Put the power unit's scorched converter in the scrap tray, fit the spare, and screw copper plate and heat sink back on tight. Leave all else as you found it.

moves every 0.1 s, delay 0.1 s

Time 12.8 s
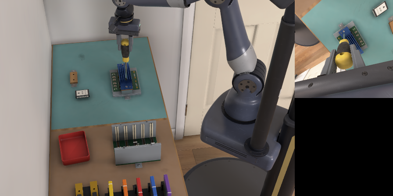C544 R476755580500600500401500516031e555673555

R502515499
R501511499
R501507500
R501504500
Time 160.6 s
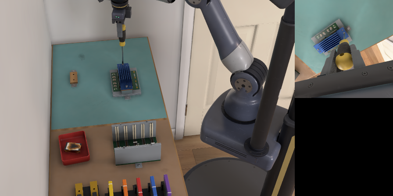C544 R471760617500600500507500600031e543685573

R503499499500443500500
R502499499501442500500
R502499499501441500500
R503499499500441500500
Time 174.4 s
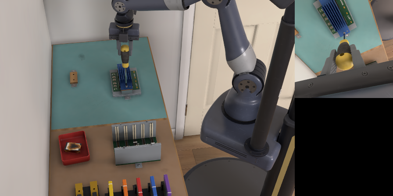C544 R476760581500600500600500504031e554674556

R501505500500492501500
R502504500500523500500
R502503500500547500500
R502502500499557501500
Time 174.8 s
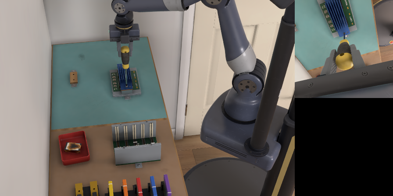C544 R476761581500600500600500500031e553675556

R502502500499560501500
R502502500499560500500
R501502500499560500500
R501502499499561500500
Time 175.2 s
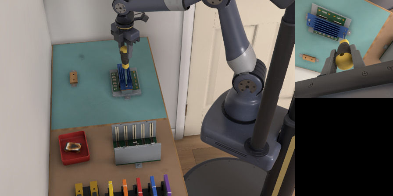C544 R477761581500600500563500423031e553674556

R501502499500561500500
R501502499500560501500
R501502499499559501500
R500502499499561500500
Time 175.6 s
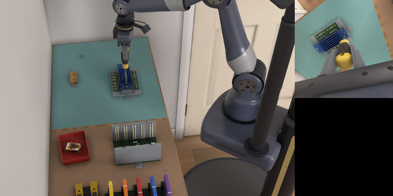C544 R477761580500600500479500402031e554674556

R500502499499560500500
R500502499500560500500
R500502499500560500500
R499502500499560500500
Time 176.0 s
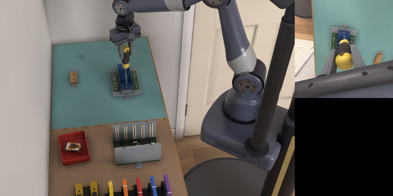C544 R477761580500600500411500454031e554674555

R499502500499561500500
R499502500500561500500
R499502500500560500500
R499502501500561501500
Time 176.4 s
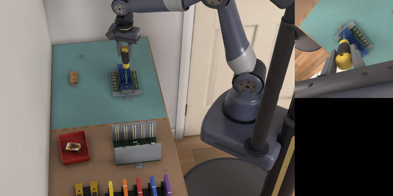C544 R476761580500600500409500541031e553674556

R500502501500561501500
R500502501500560501500
R500502502499556500500
R500501501499536500500
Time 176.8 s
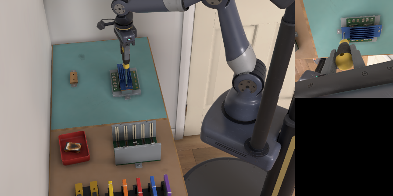C544 R476761580500600500473500596031e553675556

R500501500500514500500
hold
hold
R501498500500497501500
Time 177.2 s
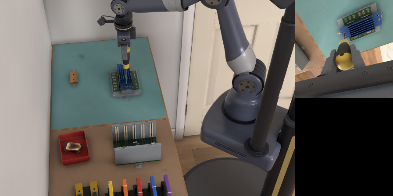C544 R475761580500600500495500600031e552675556

R501494500500491501500
R501494500500472501500
R502497499500452500500
R502499499501443500500
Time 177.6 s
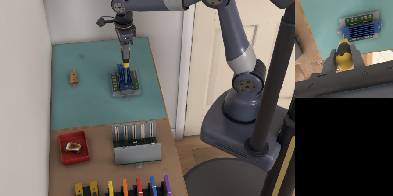C544 R475760580500600500466500594031e553674556

R502499499501441500500
R503499500500442500500
R503499500500441500500
R502499500500442500500
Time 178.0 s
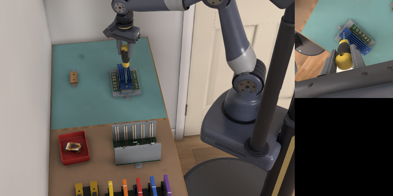C544 R476760580500600500406500534031e554674555

R502499500500441500500
R502500501501441500500
R503500502501440501500
R502499502500440500500
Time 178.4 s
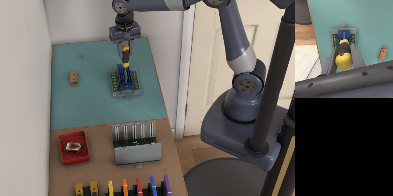C544 R476760580500600500414500449031e554674555

R502499502500441500500
R501499502501441500500
R501499501501442501500
R501499501500442500500
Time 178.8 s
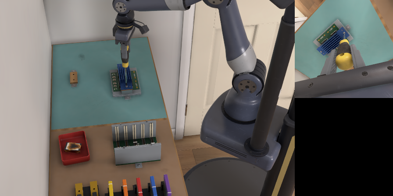C544 R477760581500600500485500401031e554674556

R501499502501440500500
R500499502501440500500
R500499501500441500500
R499499501500442500500
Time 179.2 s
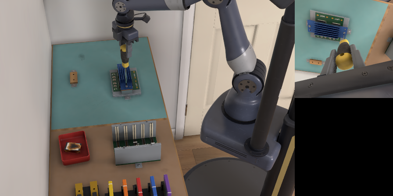C544 R476759581500600500567500426031e554674556

R499499501501441501500
R500499500501440501500
R500500499500445500500
R500503500500466500500
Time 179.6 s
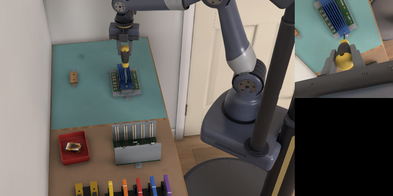C544 R476759581500600500600500504031e554674556

R501506500500492500500
R502505501500522500500
R502503501500547501500
R502502500499558501500
